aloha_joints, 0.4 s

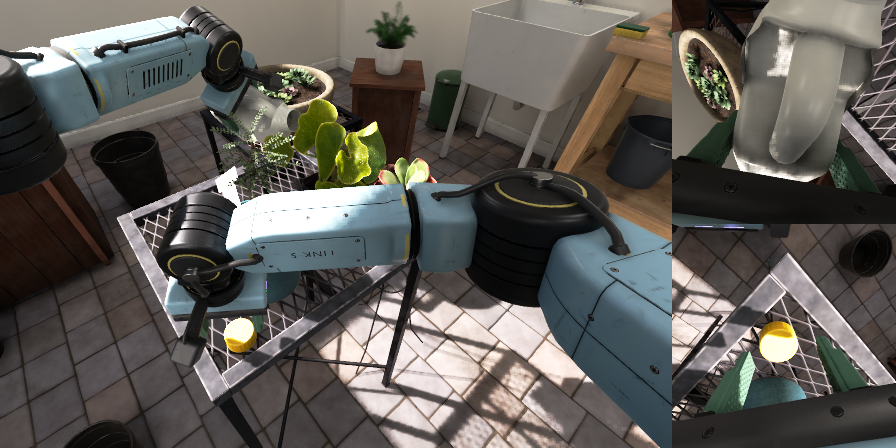R joints 77 -13 -96 82 -108 79 -96, 333 184 56, 9 11 -99, -23 97 9, 66. L joints 91 22 -96 45 70 -55 103, 746 264 190, 62 10 -78, -75 35 -56, 82. Torso joints 229. Camera 103 8 504, 71 7 -70, 10 -100 0
[1.580, 0.377, -1.667, 0.778, 1.217, -0.956, 1.795, 0.75, 1.342, -0.229, -1.681, 1.431, -1.886, 1.380, -1.678, 0.60, 0.229]

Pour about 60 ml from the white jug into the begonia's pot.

[1.585, 0.384, -1.666, 0.790, 1.215, -0.958, 1.802, 0.66, 1.440, -0.009, -1.587, 1.925, -1.969, 1.424, -1.424, 0.60, 0.227]
